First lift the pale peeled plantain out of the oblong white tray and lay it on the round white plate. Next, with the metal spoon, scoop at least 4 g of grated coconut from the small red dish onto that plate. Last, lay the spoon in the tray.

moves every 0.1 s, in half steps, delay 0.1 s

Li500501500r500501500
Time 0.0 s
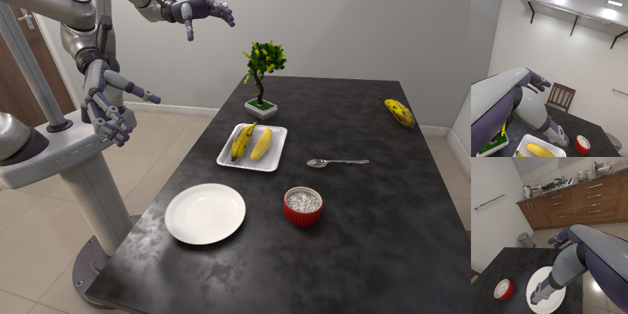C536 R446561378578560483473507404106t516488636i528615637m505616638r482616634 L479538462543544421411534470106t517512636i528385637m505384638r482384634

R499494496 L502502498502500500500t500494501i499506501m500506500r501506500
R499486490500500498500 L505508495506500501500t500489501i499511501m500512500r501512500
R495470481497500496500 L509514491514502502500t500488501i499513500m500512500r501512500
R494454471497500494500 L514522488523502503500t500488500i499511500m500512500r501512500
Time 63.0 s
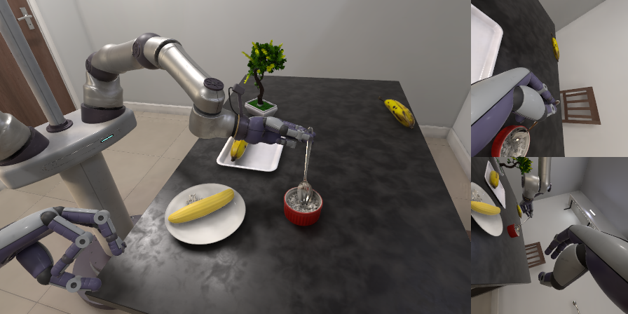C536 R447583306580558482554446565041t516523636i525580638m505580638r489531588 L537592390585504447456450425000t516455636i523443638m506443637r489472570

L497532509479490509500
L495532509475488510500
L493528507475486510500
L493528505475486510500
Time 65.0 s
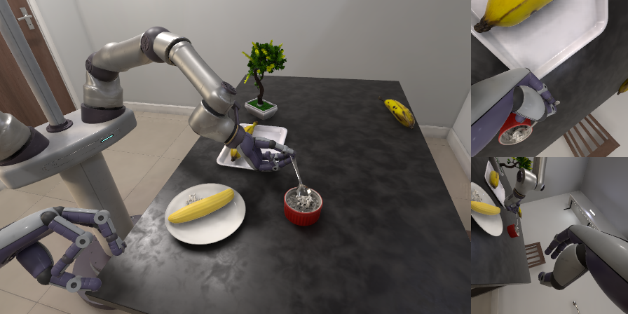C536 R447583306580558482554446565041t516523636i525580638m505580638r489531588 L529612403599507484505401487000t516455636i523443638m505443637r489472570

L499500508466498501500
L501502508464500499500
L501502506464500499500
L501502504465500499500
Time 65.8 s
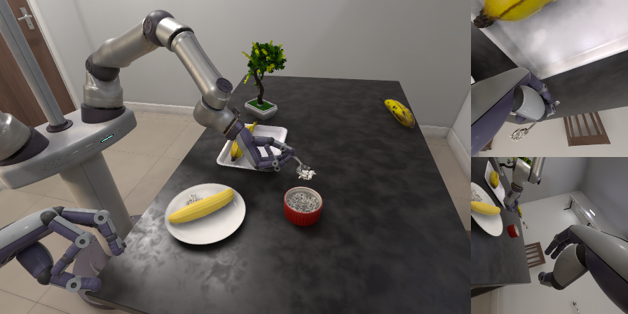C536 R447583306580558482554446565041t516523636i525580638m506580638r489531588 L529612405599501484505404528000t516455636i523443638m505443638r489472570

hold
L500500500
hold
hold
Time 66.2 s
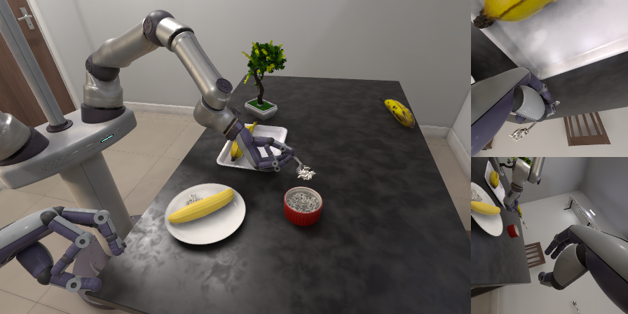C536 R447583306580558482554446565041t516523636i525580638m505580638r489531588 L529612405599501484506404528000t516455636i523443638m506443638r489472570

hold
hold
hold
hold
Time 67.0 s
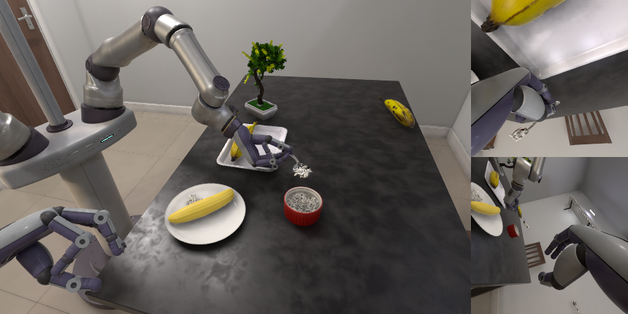C536 R447583306580558482554446565041t516523636i525580638m506580638r489531588 L526610406598501481506404528000t516455636i523443638m505443638r489472570

L449464514502516500500
L442464517502520500500
L438470519504520499500
L434480518504522499500
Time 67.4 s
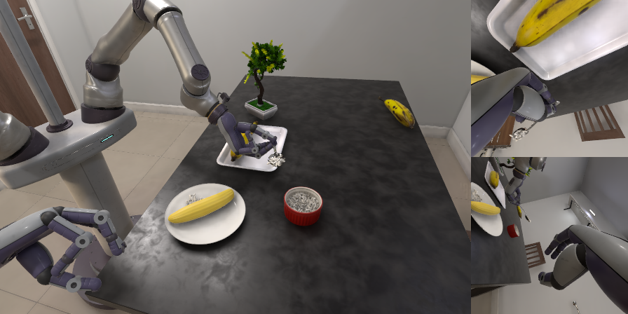C536 R447583306580558482554446565041t516523636i525580638m506580638r489531588 L513602409594501467510404524000t516455636i523443638m505443638r489472570

L432492518504522497500
L430502521504522497500
L432514520504522499500
L436524520504520499500
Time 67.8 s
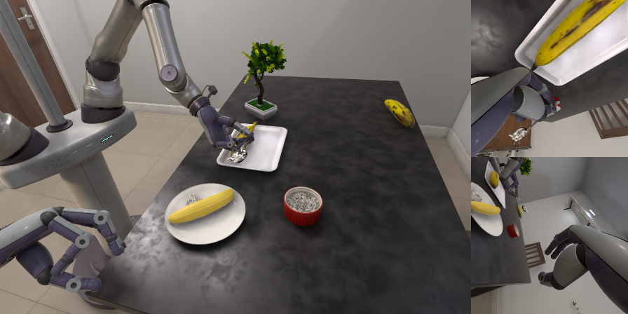C536 R447583306580557482554446565041t516523636i525580638m505580638r489531588 L498602413587502451513403520000t516455636i523443638m505443638r489472570

L440532515504518499500
L444536514504518497500t505471487m500513492
L455534513509516495500
L467526509515512494500
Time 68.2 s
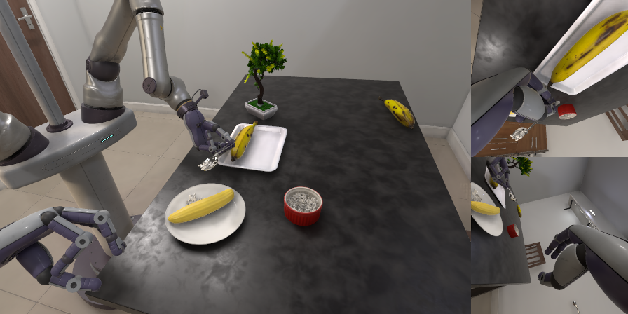C536 R447583306580558482554446565041t516523636i525580638m505580638r489531588 L485610416580502439513402513000t516455637i523444638m505443637r489472570

L481512505521506491500
L488502504526502486500
L496494501532500485500
L497488496534500485500
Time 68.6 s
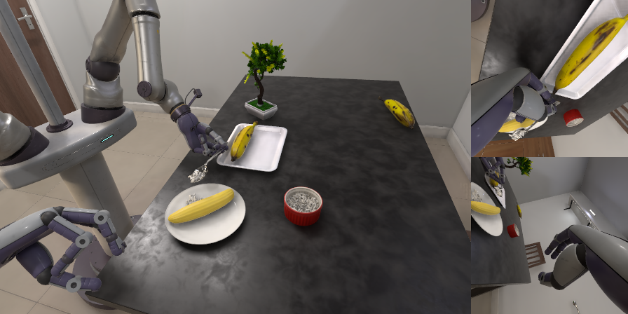C536 R447583306580558482554446565041t516523636i525580638m505580638r489531588 L482611416578507438504400493000t516456637i523444638m505443637r489472570

L497486496532500483500
L497484494532500481500
L499478490531500479500
L496474486531502479500
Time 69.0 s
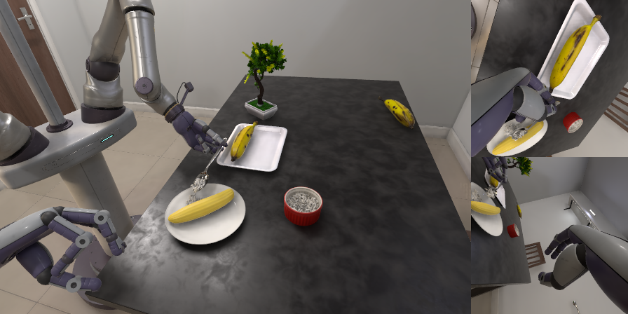C536 R447583306580558482554446565041t516523636i525580638m505580638r489531588 L482607415579511440489405469000t516456637i523444638m505443637r489472570

L492470485531504477500
L491468481529504475500
L491468477527506476500
L490466475527506476500
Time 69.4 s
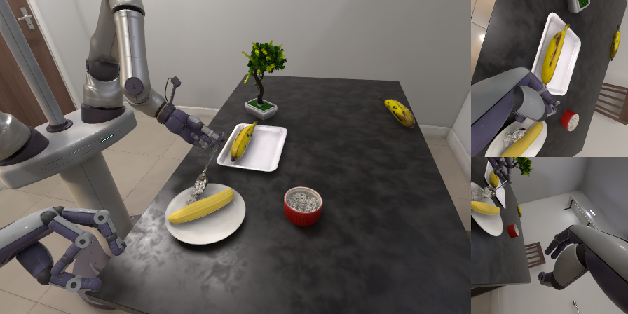C536 R447583306580558482554446565041t516523636i525580638m506580638r489531588 L480600411579511439472418449000t516456637i523444638m506443637r489472570

L488468473527508476500
L487468470527510476500
L487470470527510476500
L485470470526512474500
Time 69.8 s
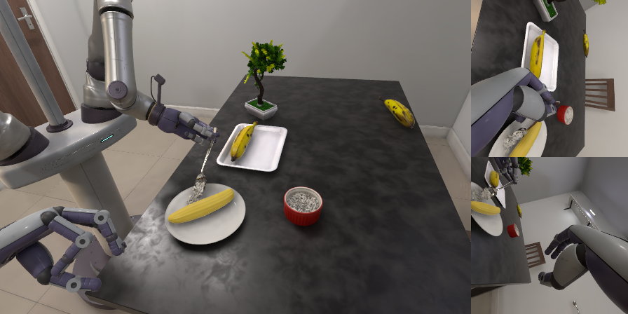C536 R447583306580558482554446565041t516523636i525580638m506580638r489531588 L477593405576510436454437437000t516456637i523444638m506443637r489472570

L485472468527512476500
L485472466527512478500
L482476462527512478500
L482478460527512478500
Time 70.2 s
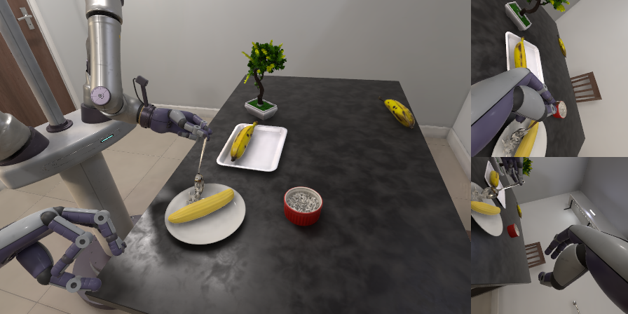C536 R447583306580558482554446565041t516523636i525580638m505580638r489531588 L473587397571511431439461431000t516456637i523444638m505443637r489472570

L482478458529512479500
L480482459530510481500
L477486457530510481500
L479490455532508481500
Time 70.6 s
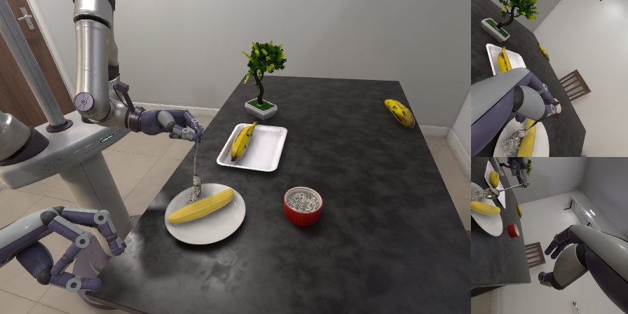C536 R447583306580558482554446565041t516523636i525580638m506580638r489531588 L469584388567517428429487431000t516456637i523444638m506443637r489472570

L477494453532506483500
L475498451532504483500
L475498451532504483500
L477498455530504483500
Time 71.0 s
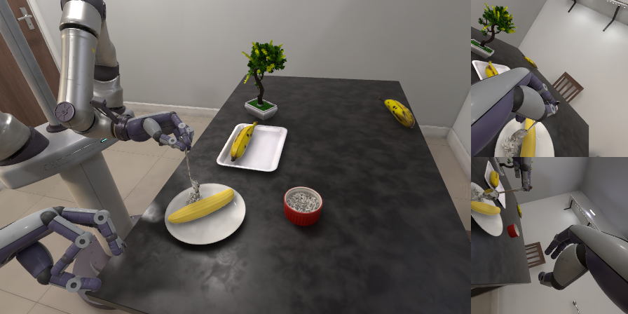C536 R447583306580558482554446565041t516523636i525580638m505580638r489531588 L464583377567527431427514433000t516456637i523444638m505443637r489472570

L482498462526502486500
L486498472521502489500
L489490481511502494500t506470486m500511493
L497478490504502497500
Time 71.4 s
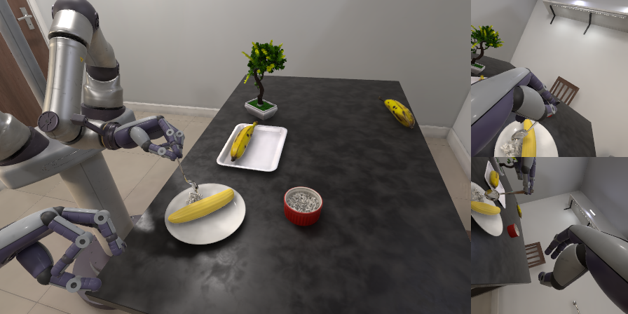C536 R447583306580558482554446565041t516523636i525580638m506580638r489531588 L460582371569532435427530438000t516456637i523443638m506443637r489472570

L508466499500500500500
L519458505496498501500
L540458510488496504500
L561464515483494507500
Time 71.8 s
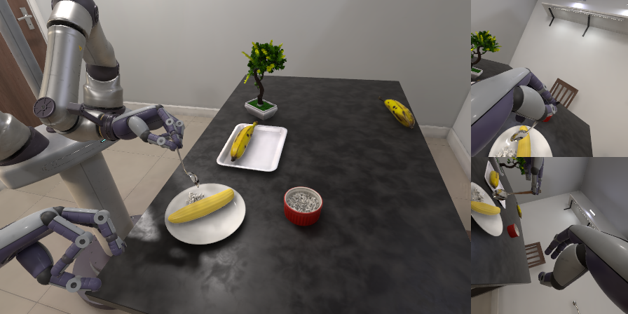C536 R447583306580558482554446565041t516523636i525580638m505580638r489531588 L465574371569530434428527436000t517456637i523443638m506443637r489472570

L580474522475490510500
L593482525471488510500
L601490525469488511500
L603496527469488511500
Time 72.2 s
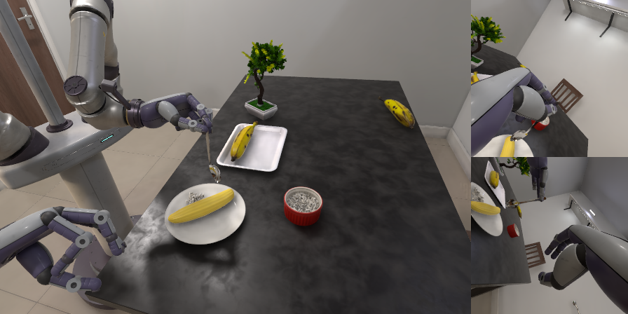C536 R447583306580558482554446565041t516523636i525580638m505580638r489531588 L484569376573522435432507427000t517456637i523443638m506443637r489472570

L603500529469486511500
L601504527469486511500
L603510525469488511500
L601516525471488510500
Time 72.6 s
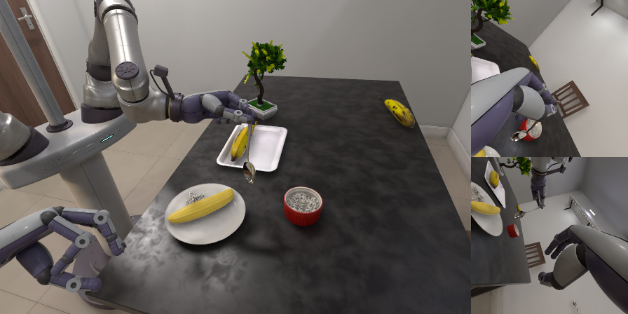C536 R447583306580558482554446565041t516523636i525580638m506580638r489531588 L508570382578513439441484421000t517456637i523443638m506443637r489472570

L601520525472488512500
L597524524472488512500
L586524522473490510500
L571522518477492507500
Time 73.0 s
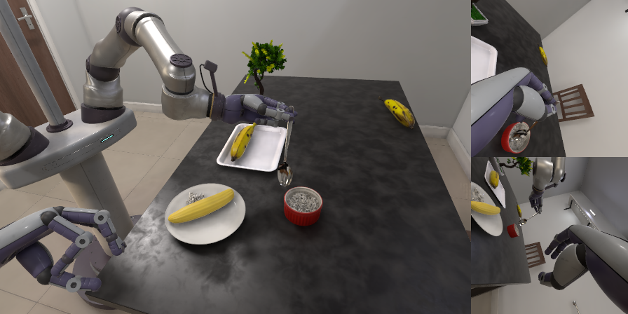C536 R447583306580558482554446565041t516523636i525580638m505580638r489531588 L529575387583507444450462422000t517456637i523443638m506443637r489472570

L550516513484494504500
L531514507490496503500
L515506504
L504502501
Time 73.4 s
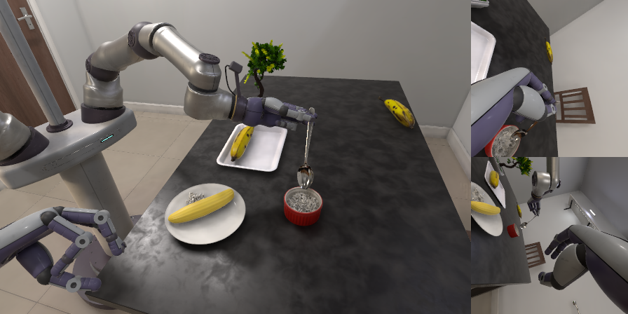C536 R447583306580558482554446565041t516523636i525580638m505580638r489531588 L537577389584505446454454424000t517456637i523443638m506443637r489472570

Lt505470485m500510494
hold
hold
hold
